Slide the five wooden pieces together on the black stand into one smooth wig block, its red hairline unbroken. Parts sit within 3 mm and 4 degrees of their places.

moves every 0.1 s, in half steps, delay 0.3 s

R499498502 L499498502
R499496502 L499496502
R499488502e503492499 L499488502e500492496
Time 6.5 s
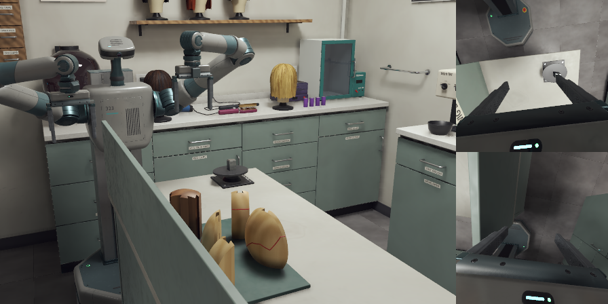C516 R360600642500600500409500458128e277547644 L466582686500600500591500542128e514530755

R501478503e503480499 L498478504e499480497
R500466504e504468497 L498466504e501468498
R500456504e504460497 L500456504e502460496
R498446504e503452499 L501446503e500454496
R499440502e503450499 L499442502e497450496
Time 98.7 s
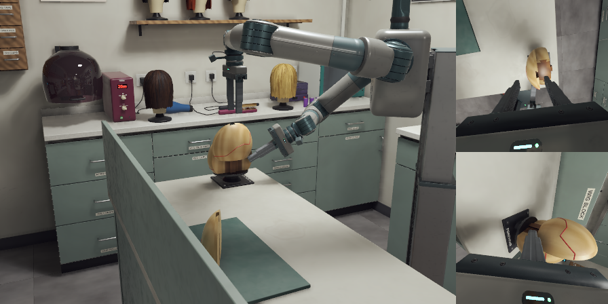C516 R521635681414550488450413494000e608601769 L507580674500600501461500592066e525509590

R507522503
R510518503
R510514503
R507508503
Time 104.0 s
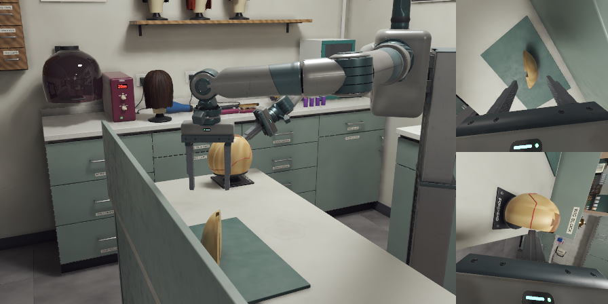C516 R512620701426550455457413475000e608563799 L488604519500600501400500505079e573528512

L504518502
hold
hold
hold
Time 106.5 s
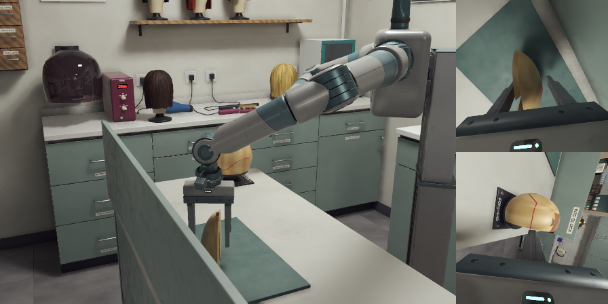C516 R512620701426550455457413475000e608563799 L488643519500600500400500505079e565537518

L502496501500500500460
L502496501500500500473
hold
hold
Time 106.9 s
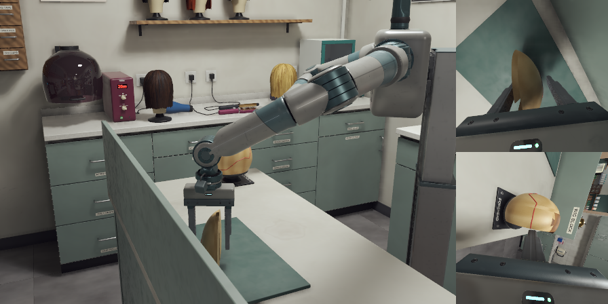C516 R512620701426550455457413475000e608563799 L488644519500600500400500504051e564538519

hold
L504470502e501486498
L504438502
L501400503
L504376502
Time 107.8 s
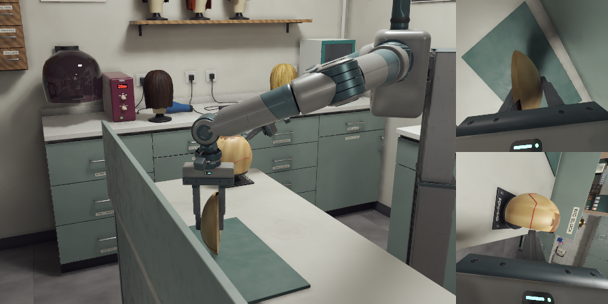C516 R512620701426550455457413475000e609563799 L488623519500600500400500505049e570531514

L504388546500508500500
L506404565500512500500
L506424588498516499500e480476515
L508442608500518500500e473474518
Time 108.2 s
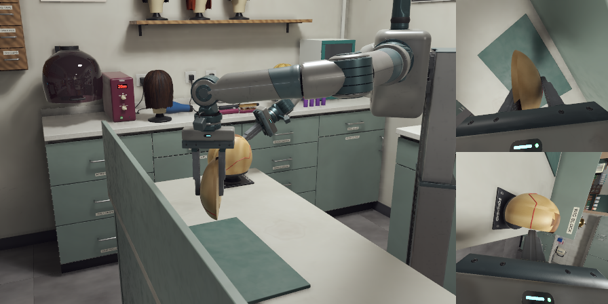C516 R512620701426550455457413475000e608563799 L488601523499600500400499507049e573527512

L508462622501522498500
L510476627501522498500
L511484630501524498500
L510488631500524500500
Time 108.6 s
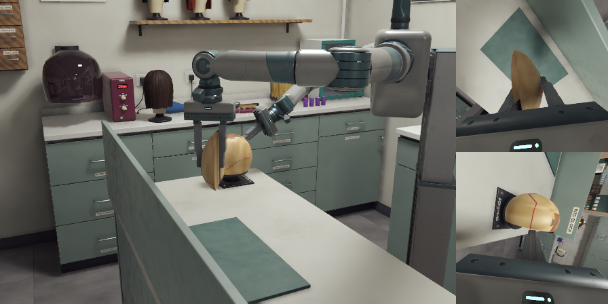C516 R512620701426550455457413475000e608563799 L489590541499600499402500518049e570524514

L510488631502524501500
L510488631502522501500
L510488631503522499500e444482551
L511488632501524498500e441478558
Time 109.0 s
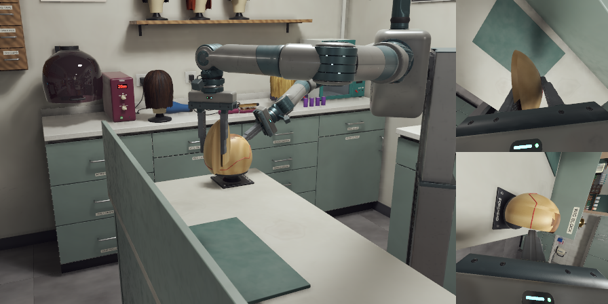C516 R512620701426550455457413475000e608563799 L490588565500600499405500533049e563521520

L510488631500524500500e436476567
L510488631500524500500
L510488631500522500500
L510488631500524500500
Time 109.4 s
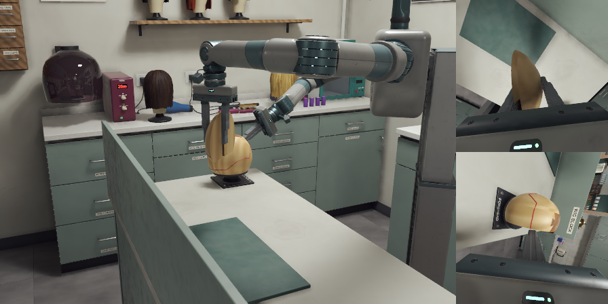C516 R512620701426550455457413475000e608563799 L491587588500600499411500546049e553518530

L510488631502524501500
L511488630502524501500e443486590
L511488630502522501500e447480595
L510488631500522500500
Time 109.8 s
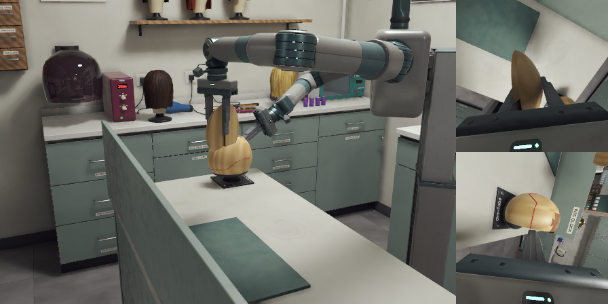C516 R512620701426550455457413475000e608563799 L492586612500600499419500559049e542515543

L510488631500524500500
L510488631500524500500
L511488630500524500500
L511488630502522501500
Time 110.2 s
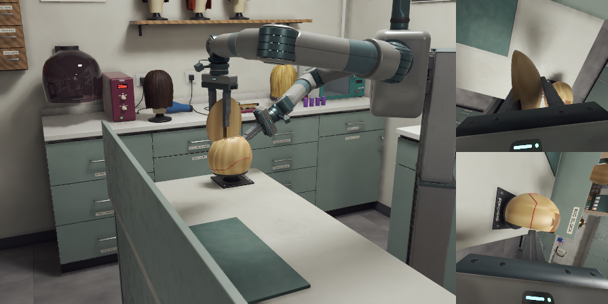C516 R512620701426550455457413475000e608563799 L493584636500600499429500570049e533512561

L511488630502522501500
L511488630502524501500
L509488629500524500500e483494627
L509488629500524500500
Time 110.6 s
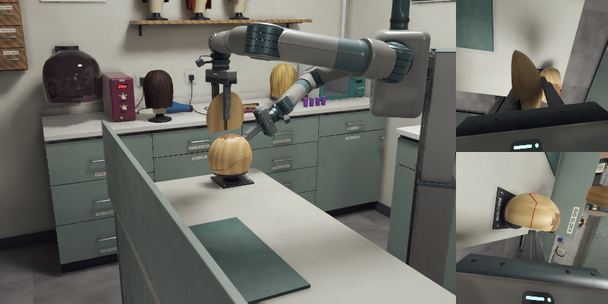C516 R512620701426550455457413475000e608563799 L494583660500600499440500580049e526511581

L508488622502522501500
L509492609502520501500
L507500586502516501500
L506512561502510501500
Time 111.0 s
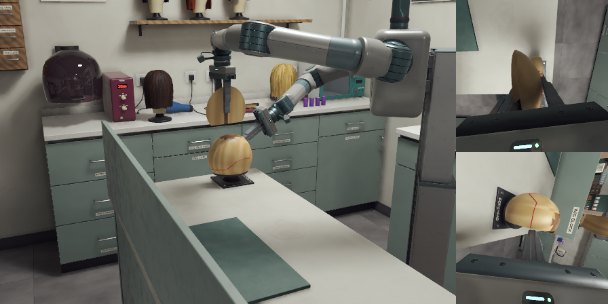C516 R512620702426550455457413475000e608563799 L495582684501600499452501588049e524510604

L503526535502506501500
L503534517
L502536505500502500500
L503534499
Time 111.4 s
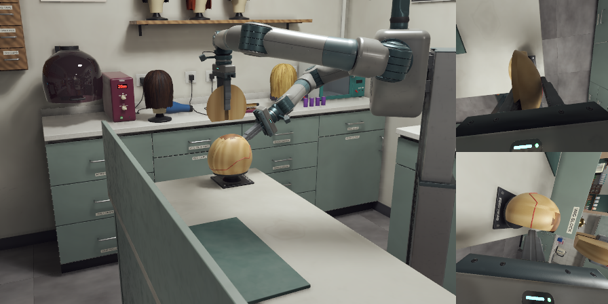C516 R512620702426550455457413475000e608563799 L496584697500600500459500591049e524512616

L503530499
L503524499
L504514497
hold
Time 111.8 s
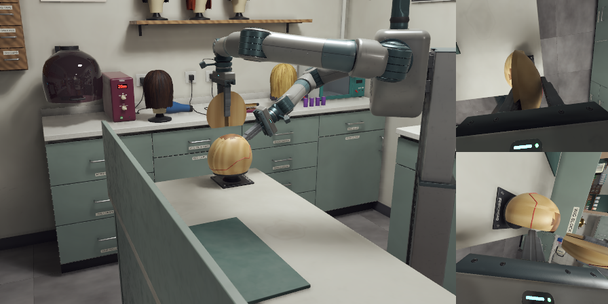C516 R512620702426550455457413475000e608563799 L496591698500600500460501592049e524516617

hold
hold
hold
hold
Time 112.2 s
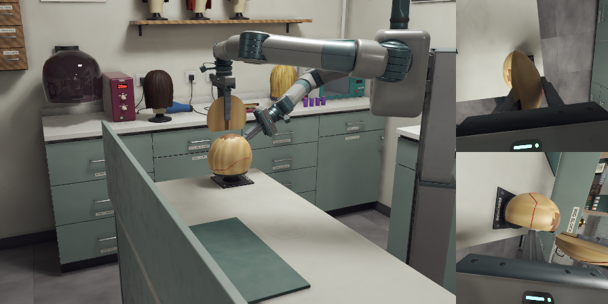C516 R512620702426550455457413475000e608563799 L496593698500600500460501592049e524517617

hold
L503498495
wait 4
R501498498 L503498499
R499498497 L501502498
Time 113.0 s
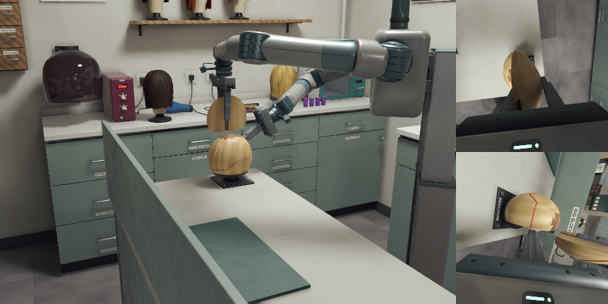C516 R512620702426550455457413475000e608563799 L496594697500600500460501592049e524518617

R499498497502500501500 L501506498
L502508496
R501498498 L504508497502502501500
L504508497
L503508499
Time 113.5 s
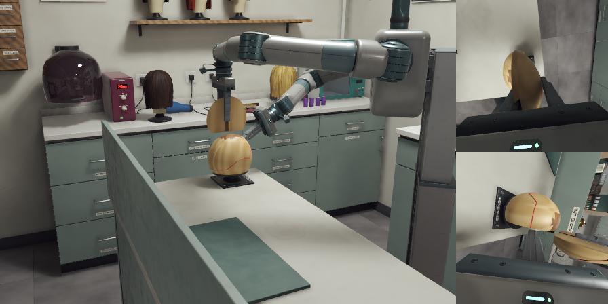C516 R511620701426550455457413474000e608563799 L496595697500600500460501592049e523519617

L501508498
L501508498
L504508497
L504510497
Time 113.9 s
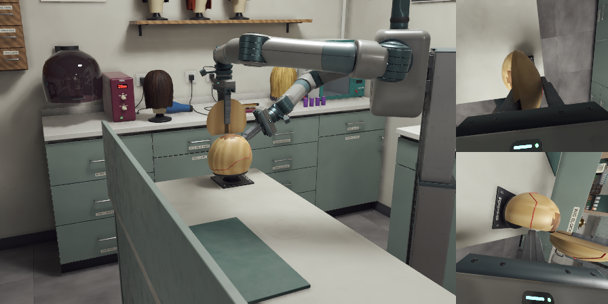C516 R511620701426550455457413474000e608563799 L496597697500600500461500592049e523520617

L504510497
L504510497
L504508497
L504508497
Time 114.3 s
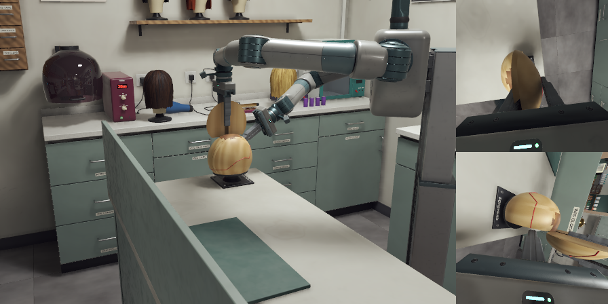C516 R511620701426550455457413474000e608563799 L496600697500600500461500592049e523521617

L502508496
L502508496
L502508496
L504508497
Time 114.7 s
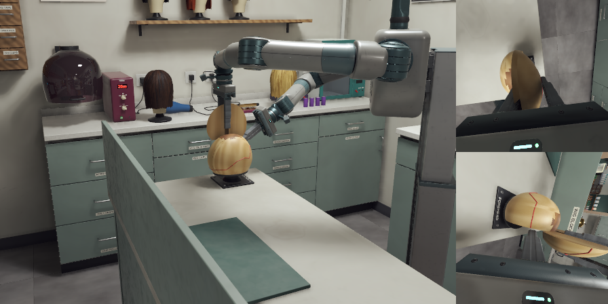C516 R511620701426550455457413474000e608563799 L496602697500600500461500592049e523523617

L504508497
L504506497
hold
hold
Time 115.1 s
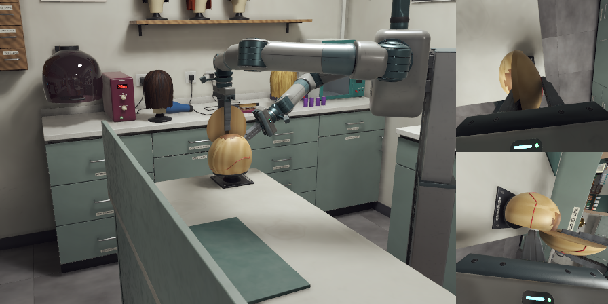C516 R511620701426550455457413474000e608563799 L496605697500600500461500592049e523524616

hold
hold
hold
R502498496
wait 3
L503498499500500500517
hold
hold
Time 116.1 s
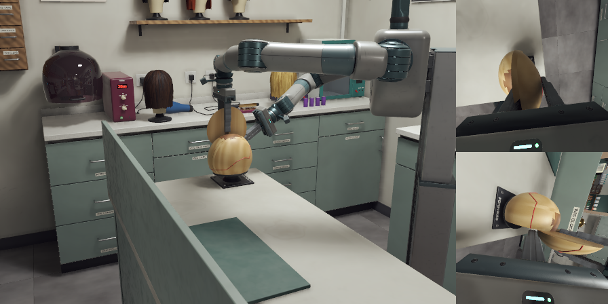C516 R511620701426550455457413474000e608563799 L496605697500600500461500592049e523524616

hold
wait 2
R501504498 L502484496
R502518496 L502462496
R502530496 L501436498
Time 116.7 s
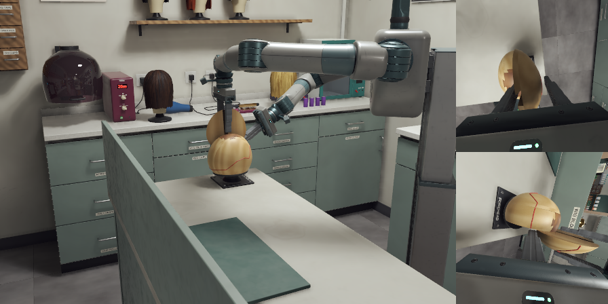C516 R511620701426550455457414474000e608563799 L496605697500600500461500592066e523524617

R504536497 L503422499
R504536497 L503416499
R504536497 L504416497
R504536497 L502424496
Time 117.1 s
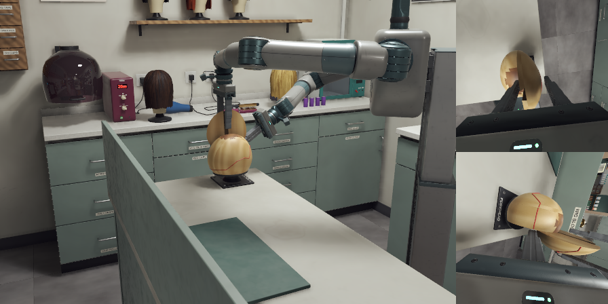C516 R511624701426550455457413474000e609567798 L496598697500600500461500592066e523519616

R504534497 L502440496
R503534499 L502460496
R504534500
R504532500 L503492499
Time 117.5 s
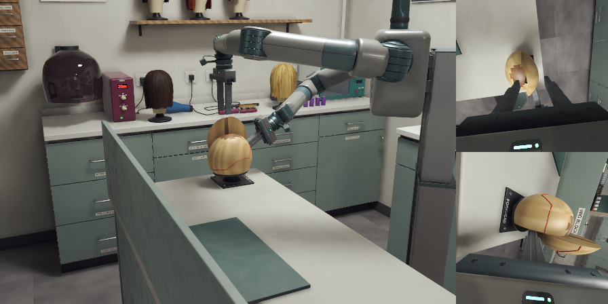C516 R512631701426550455457413474000e610572796 L496584697500600501461500592066e524512616

R506528501
R508524502
R508522502
R508518502
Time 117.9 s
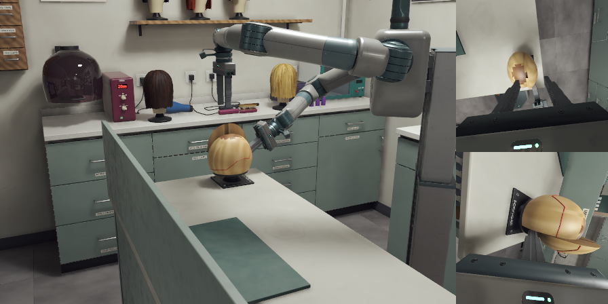C516 R512638701426550455457413474000e612577795 L496580697500600500461500592066e524511616

R508512502
R508508502
R508508502
R509506500
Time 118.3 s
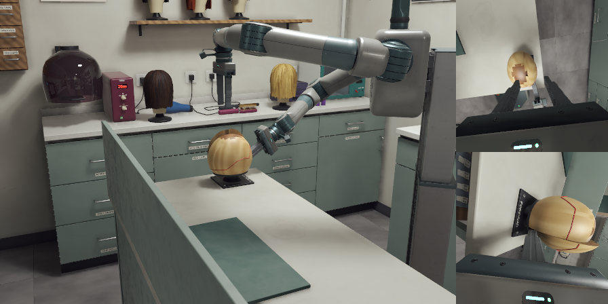C516 R513642702426550455457413474000e614580794 L496580697500600500461500592066e524511616

R511504501
R514500503
R522496506
R532492511
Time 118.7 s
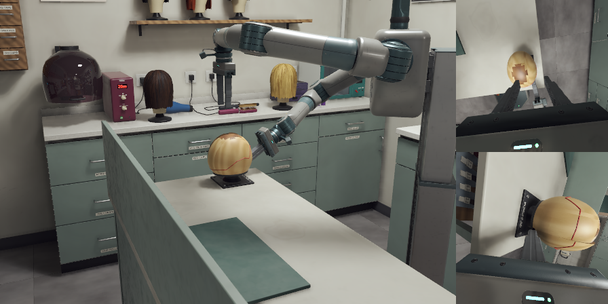C516 R514644702426550455457414474000e615581794 L496580697500600500461500592066e524511616

R543488516
R543486516
R534488512
R519492507
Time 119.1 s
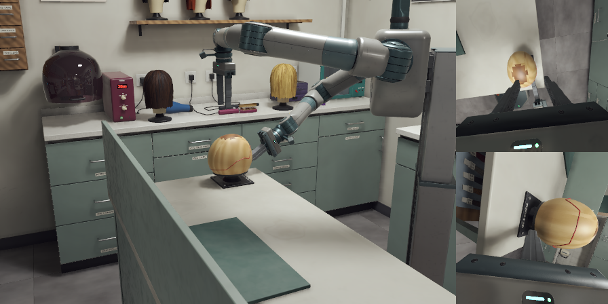C516 R519643704426550455457413474000e619581797 L496580697500600500461500592066e524511616

hold
R503498499
hold
hold
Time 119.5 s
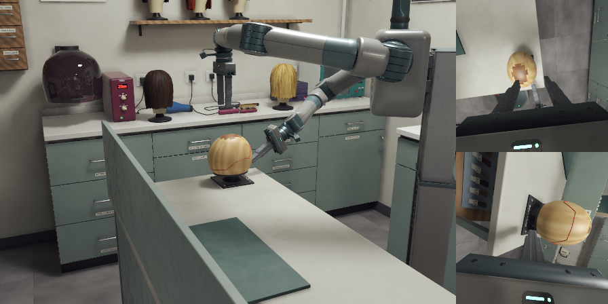C516 R524642706426550455457413474000e623580800 L496580697500600500461500592066e524511616

R503498499
R510492503 L512494490499500502512
R524484510e510482516 L528488478
R537474516500500500540 L545484466500500500527e500482462
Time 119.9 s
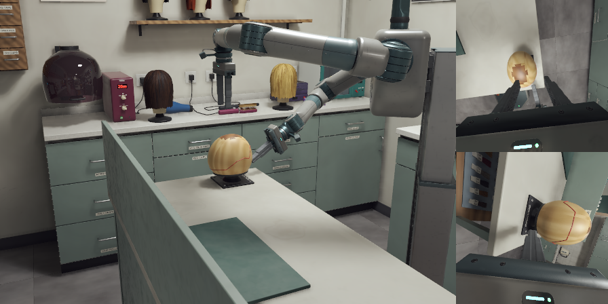C516 R524642706426550455457413474000e623580800 L496580697500600500461500592066e524511616

R546468520500500500540 L557480456
R549464522500500500540 L563478453500500500515
R550466524500500500540 L563478453
R544470519500500500540 L562478455501500498514
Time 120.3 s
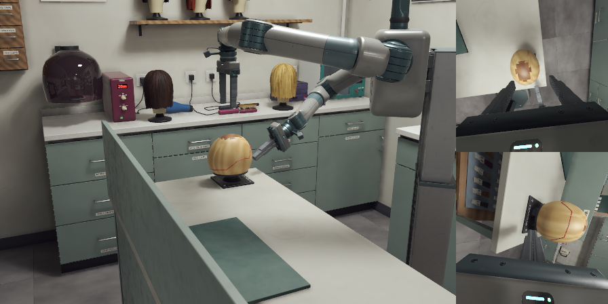C516 R529638709426550455457413474031e627577804 L503578692499600500461500592093e524508609

R535476515500500500538 L561480456
R522484509500500500540 L555482460499500497506
R512492503500500500521 L543486465
L528490478
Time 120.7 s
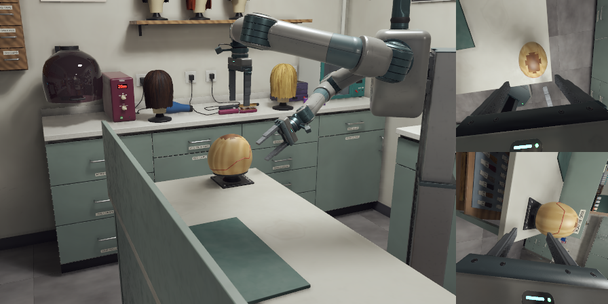C516 R537633713426550456457413474107e634572809 L514574684499600501461499592122e525504599

R501498498 L514494489
hold
hold
hold
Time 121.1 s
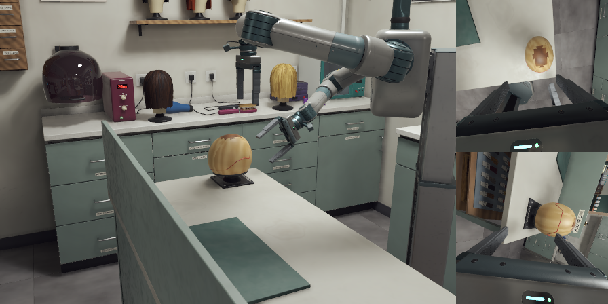C516 R539632714426550456457413474128e635572810 L520573680500600500461500592128e526503595

hold
hold
hold
hold
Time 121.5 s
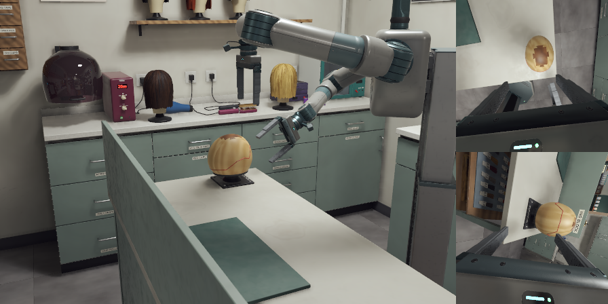C516 R539632714426550456457413474128e635572810 L520573680500600500461500592128e526503595

hold
hold
hold
hold
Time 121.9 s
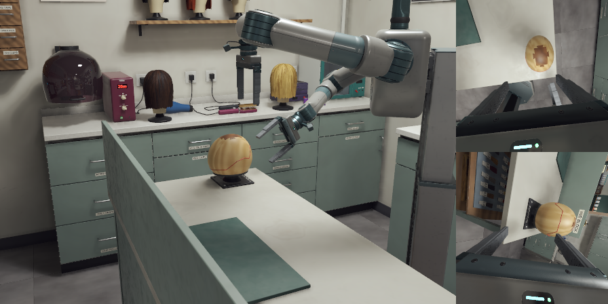C516 R539632714426550456457413474128e635572810 L520573680500600500461500592128e526503595

hold
hold
hold
hold
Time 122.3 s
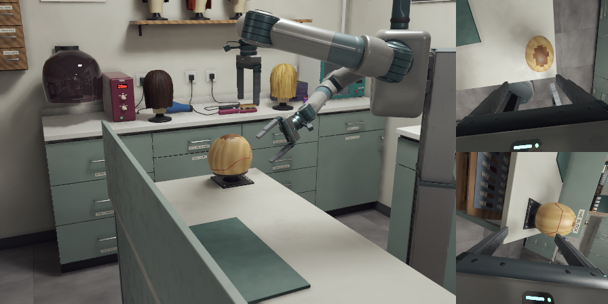C516 R539632714426550456457413474128e635572810 L520573680500600500461500592128e526503595

done
